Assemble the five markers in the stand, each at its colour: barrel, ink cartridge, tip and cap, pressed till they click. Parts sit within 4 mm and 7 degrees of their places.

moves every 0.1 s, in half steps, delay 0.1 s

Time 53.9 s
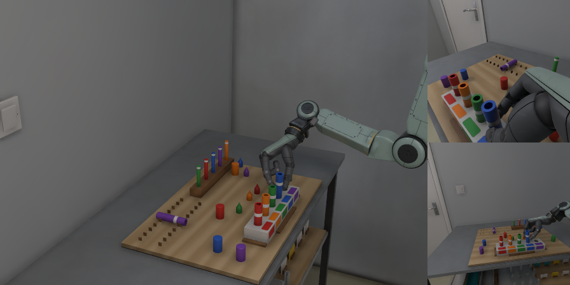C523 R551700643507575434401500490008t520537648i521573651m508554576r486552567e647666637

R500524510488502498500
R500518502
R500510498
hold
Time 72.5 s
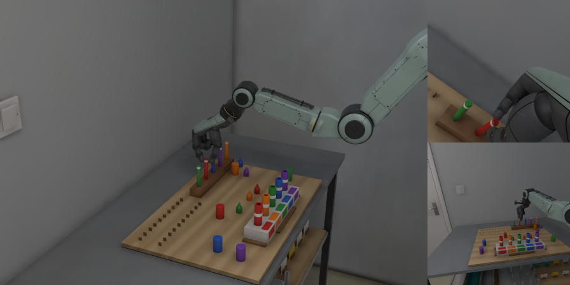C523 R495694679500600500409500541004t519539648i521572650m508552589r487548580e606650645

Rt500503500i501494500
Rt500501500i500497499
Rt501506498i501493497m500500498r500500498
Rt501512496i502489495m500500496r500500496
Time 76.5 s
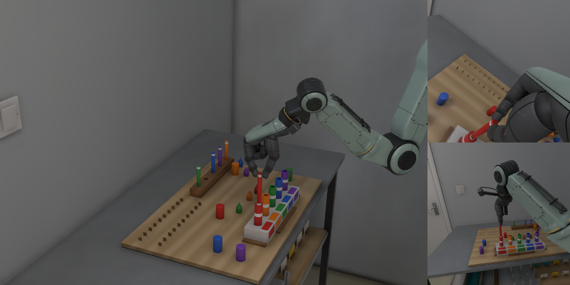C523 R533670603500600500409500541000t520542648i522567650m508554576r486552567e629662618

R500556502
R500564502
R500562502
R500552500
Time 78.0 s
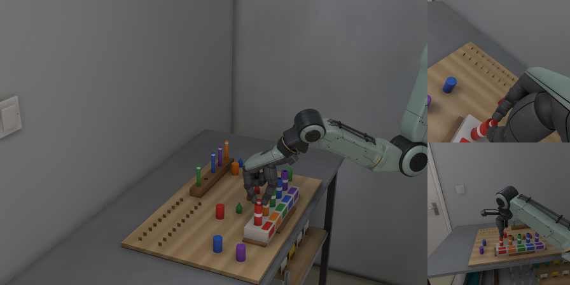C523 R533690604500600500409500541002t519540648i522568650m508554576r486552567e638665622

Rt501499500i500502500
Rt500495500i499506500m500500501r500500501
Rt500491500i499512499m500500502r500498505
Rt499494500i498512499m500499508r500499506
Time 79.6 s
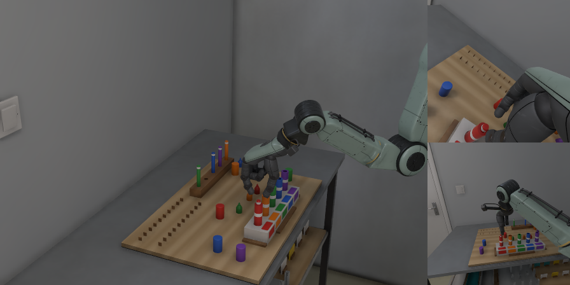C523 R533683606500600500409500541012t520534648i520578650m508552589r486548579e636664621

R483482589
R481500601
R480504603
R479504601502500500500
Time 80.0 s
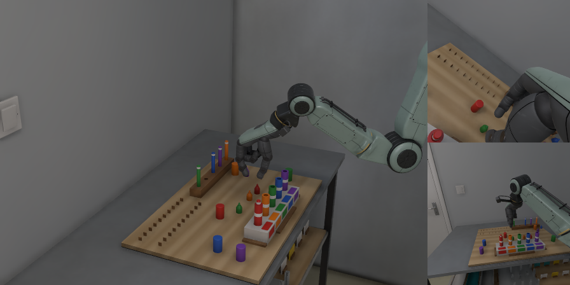C523 R529680626500600499409500541012t520534648i520578650m508552589r486548579e634664625

R481504601
R482504603
R480504603
R479504601
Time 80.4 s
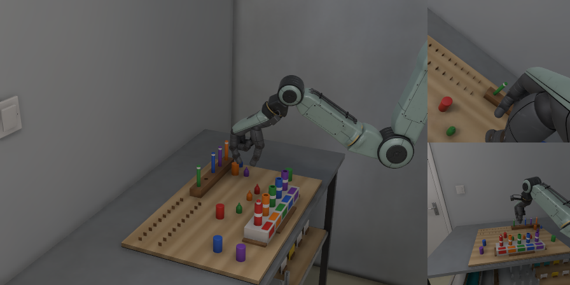C523 R525680649501600500409501541012t520534648i520578650m508552589r486548579e631663631

R481504601
R481504601
R479502601
R481502601
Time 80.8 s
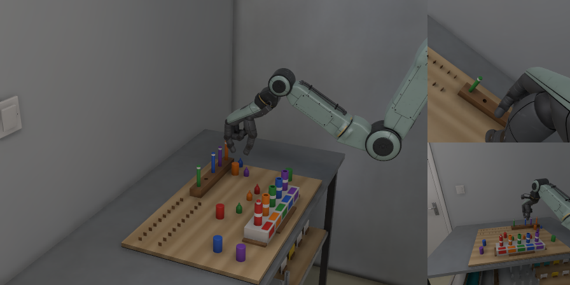C523 R521681672501600500409501541012t520534648i520578650m508552589r486548579e625661639

R480504603
R480504603
R481502601
R481502599
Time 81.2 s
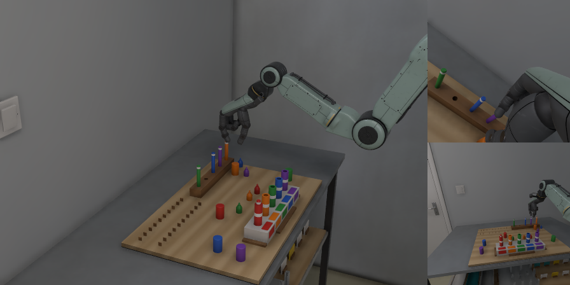C523 R517682695501600500409501541012t520534648i520578650m508552589r486548579e619657649

R481504595
R485504583
R488502560
R491500538
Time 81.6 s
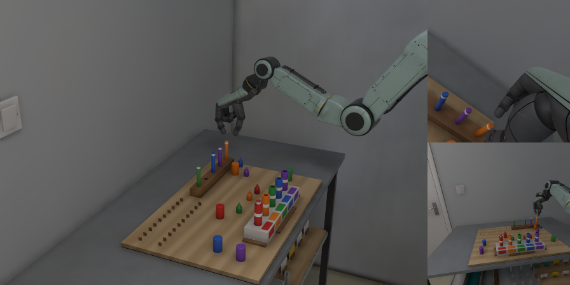C523 R514683715501600500409501541012t520534648i520578650m508552589r486548579e612650660

R495500522
R496500512
hold
hold
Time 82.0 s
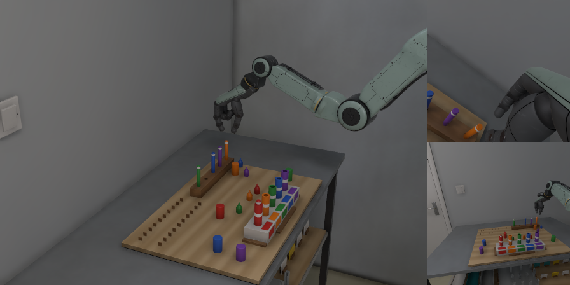C523 R513683719500600500409500541012t520534648i520578650m508552589r486548579e610648663

R502500500
hold
R500506496
R496520490
R496534488
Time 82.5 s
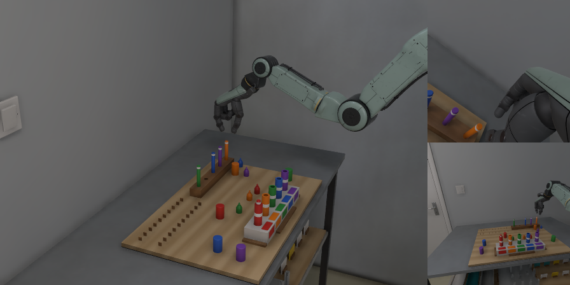C523 R513684719500600500409500541012t520534648i520578650m508552589r486548579e611648663

R496538490
R498534494
R500528496
R502518498
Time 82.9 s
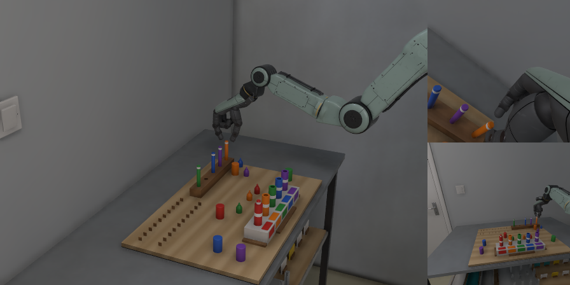C523 R512691717500600500409500541012t520534648i520578650m508552589r486548579e612649661

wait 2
R500500500
hold
Rt500502500i501496500
Rt500504500i501494500
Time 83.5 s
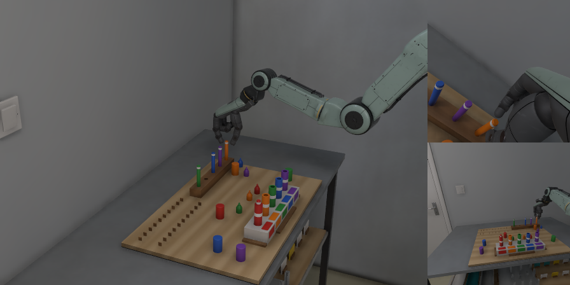C523 R512694717500600500409500541012t520534648i520578650m508552589r486548579e612650661

hold
Rt500504500i501494500
Rt500503500i501494500
Rt499503500i500494500
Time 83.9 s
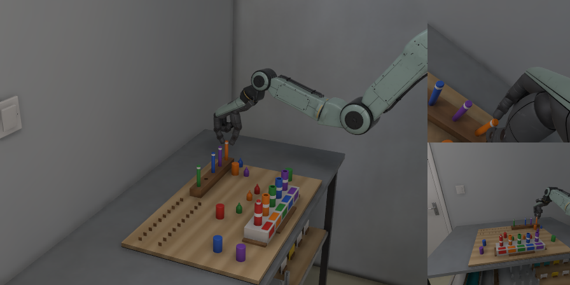C523 R512694717500600500409500541005t520538648i521572650m508552589r486548579e612650661

Rt499504500i500494500
Rt500502500i500497499
Rt501507498i501493497m500500498r500500498
Rt502512496i502489495m500499496r500500496
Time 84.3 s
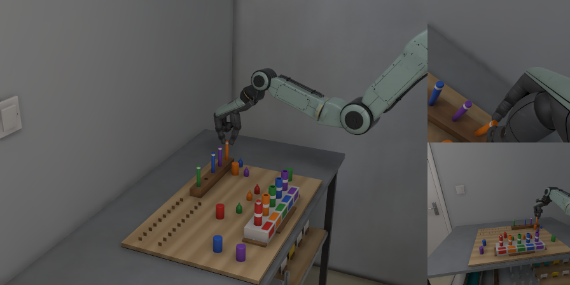C523 R512694717500600500409500541001t519540649i522568651m508552589r486548579e612650661

R500490500t502512496i502488496
R500470500t501513496i502487496m500500496r500500496
R500448498m500500496r500500497
R502430492m500500496r500501497
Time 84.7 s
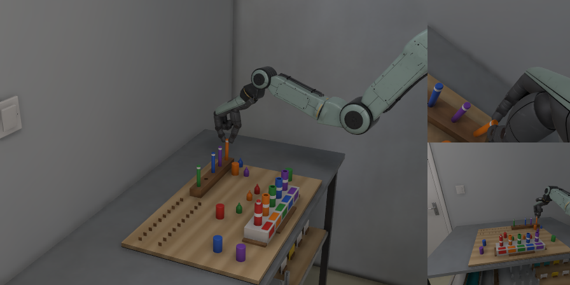C523 R512691717500600500409500541000t519541648i522567650m508552585r486548575e612649661

R507430472t502512496m500500496r500501497
R516446441
R525466417m500500496r500501497
R529478405
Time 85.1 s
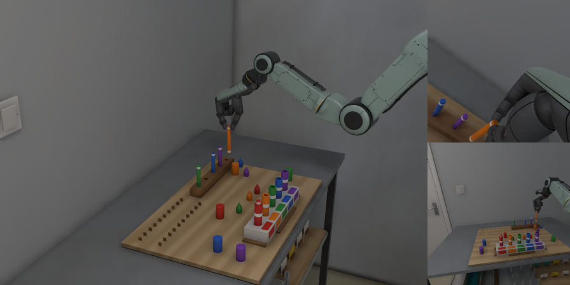C523 R514677710500600501409499541000t519542648i522567650m508552580r486549571e612650659

R529484403m500501497r500501497
R529488403
R527488403
R527486403m500501499r500501499
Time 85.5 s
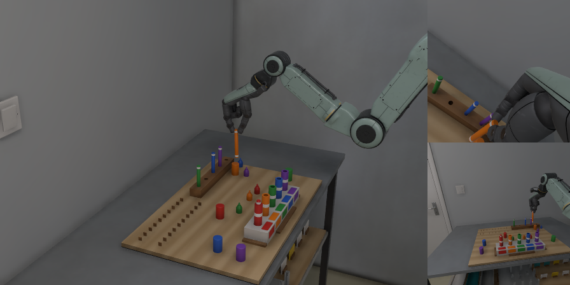C523 R520672689499600501409499541000t519542648i522567650m508553577r486550568e618656648

R529486403
R529486401
R529486401
R529486403
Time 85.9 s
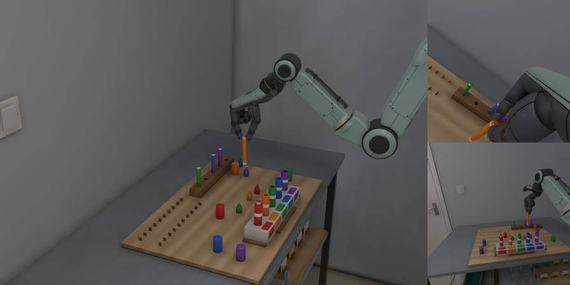C523 R526669667499600501409499541000t519542648i522567650m508554576r486551567e624660639

R529486403
R529486403
R527484403
R527486403
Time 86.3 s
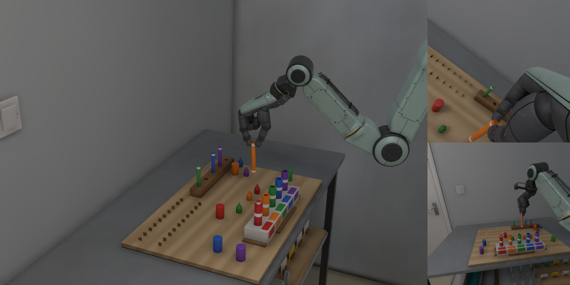C523 R532666646500600501409499541000t519542648i522567650m508554576r486551567e628662632

R527486405
R527486407
R523492421
R516506445t503512497
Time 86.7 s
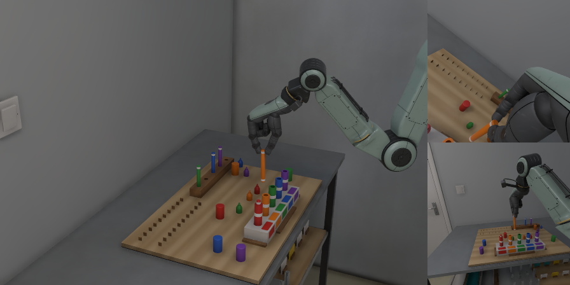C523 R537662625500600501409499541000t519542648i522567650m508554576r486551567e630663625

R509516470
R502518488
R500512498
hold
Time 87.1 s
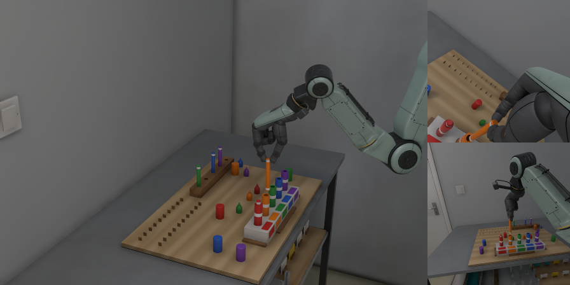C523 R539665616500600501409500541000t519541648i522567650m508554576r486551567e632663623

hold
R500500500
hold
R498504500
R494508502
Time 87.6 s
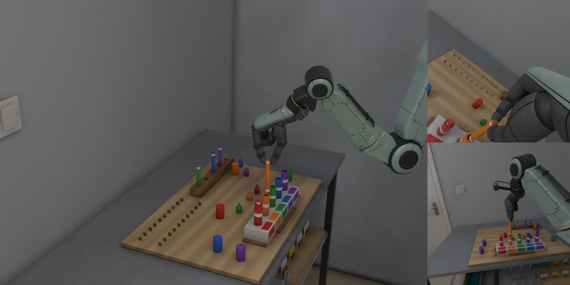C523 R539665616500600500409500541000t519541648i522567650m508554576r486551567e633663623

R492512502
R496512500
R500512500
R500510500
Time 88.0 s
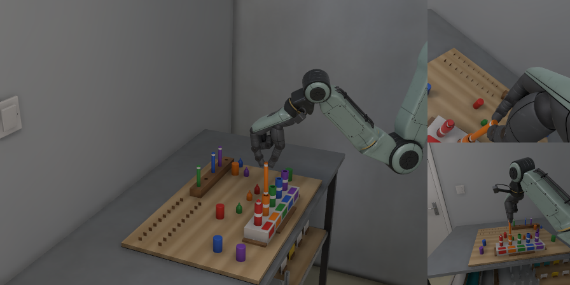C523 R538668617500600500409500541000t519541648i522567650m508554576r486551567e633664623

R500508500
hold
hold
hold
R502518500
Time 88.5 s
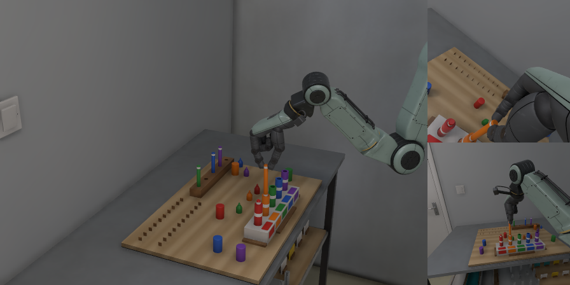C523 R538669617500600500409500541000t519541648i522567650m508554576r486551567e634664623

R502538500
R502554500
R502562500
R504562500
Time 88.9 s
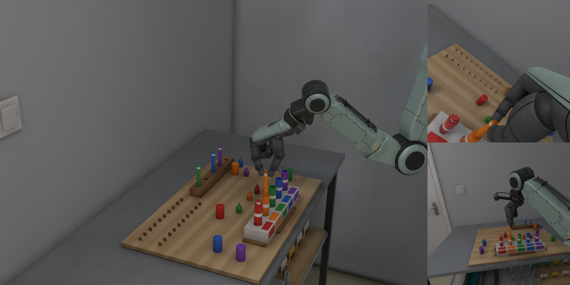C523 R538677617501600500409500541000t519541648i522567650m508554576r486551567e639665624

R504554500
R502540500
R502526500
R500512500
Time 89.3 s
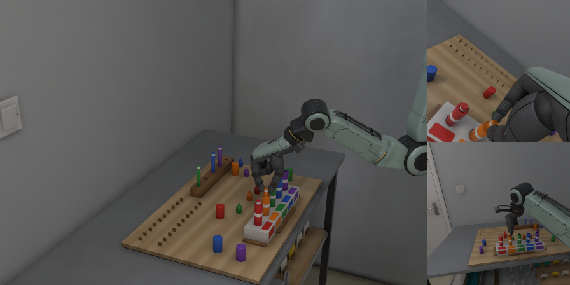C523 R539689617500600500409500541000t519541648i522567650m508554576r486551567e645666626

hold
hold
Rt502509498i501490497
Rt501503499i501497499
Rt500499500i500501500
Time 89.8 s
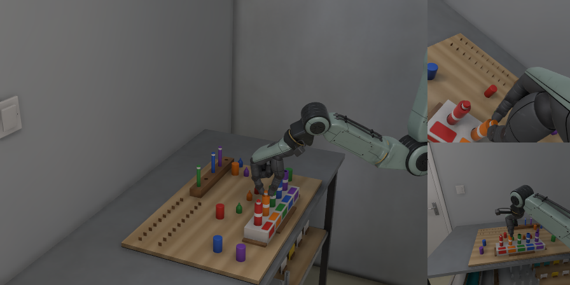C523 R539690617500600500409500541000t520541648i522567650m508554576r486551567e646666626

hold
Ri500501500
Rt500499500i500501500
Rt500497500i499503500
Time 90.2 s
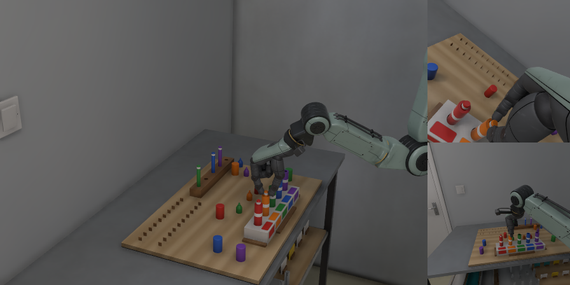C523 R539690617500600500409500541003t519539649i522569651m508554576r486551567e646666626

Rt500493500i498509499m500499503r500499503
Rt500493500i498512499m500500505r500499506
Rt500496500m500499509r500499506
Rt500499500i499503500r500499507
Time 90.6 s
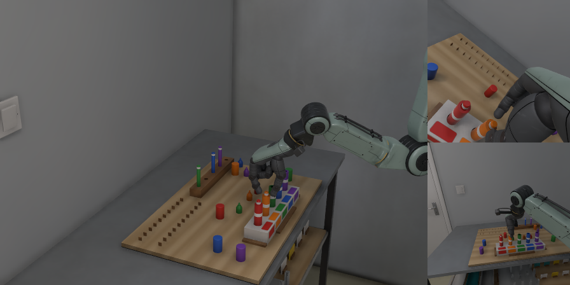C523 R539690617500600500409500541014t519533649i520578650m508553580r486550571e646666626

Rt500502500i500499500m499501505r500499506
R500496500m499500503r500499505
R500478500m500500503r500499503
R496460504
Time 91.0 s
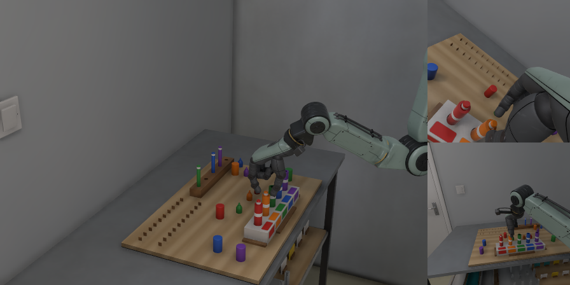C523 R539689617500600500409500541013t519534649i520579650m508553586r486549578e646666626

R481450519m500500502
R463452537m500500502
R444474558
R430498570
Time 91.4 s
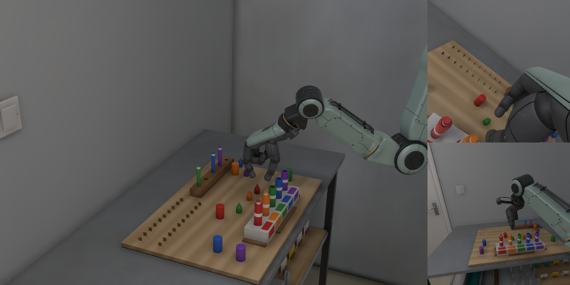C523 R533679623500600500409500541013t519534649i520579650m508553589r486548579e638665625

R427506575
R427506575
R427508575
R427508575
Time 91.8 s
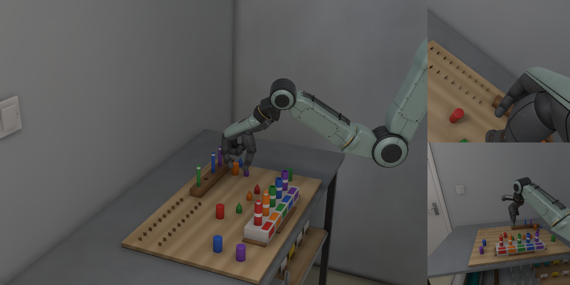C523 R517680639501600500409501541013t519534649i520579650m508553589r486548579e625661629

R427508575
R428506572
R430506570
R434506566
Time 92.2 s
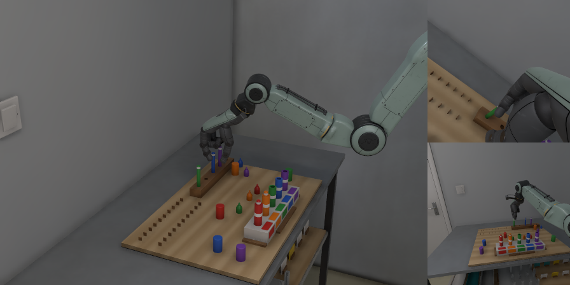C523 R502682656501600500409501541013t519534649i520579650m508553589r486548579e612655635

R448506552
R463504537
R477504523
R486502512
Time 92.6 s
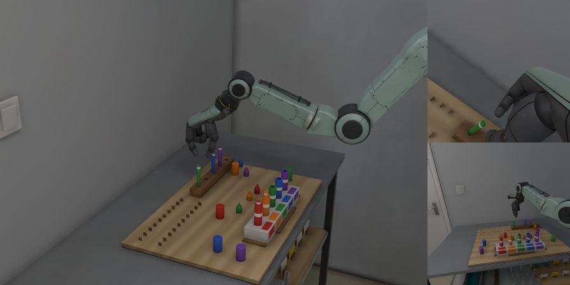C523 R491683667501600500409501541013t519534649i520579650m508553589r486548579e602649641

R494500506
hold
hold
hold
R498516492
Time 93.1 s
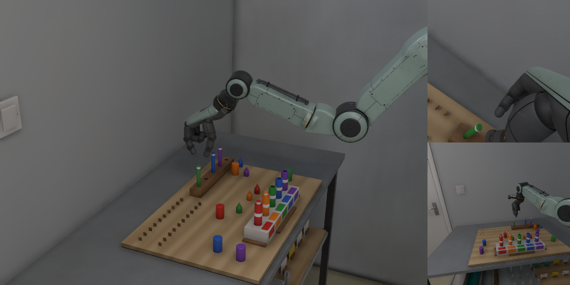C523 R490683668500600500409500541013t519534649i520579650m508553589r486548579e601648642

R496530486
R498538488
R498536492500500502500
R500532496
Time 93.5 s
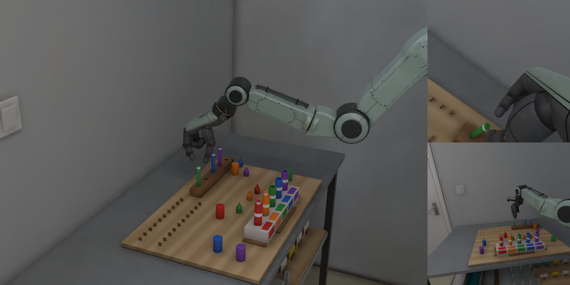C523 R490689666500600500409500541013t519534649i520579650m508553589r486548579e601648641

R500522500
hold
R500502500
R500500500
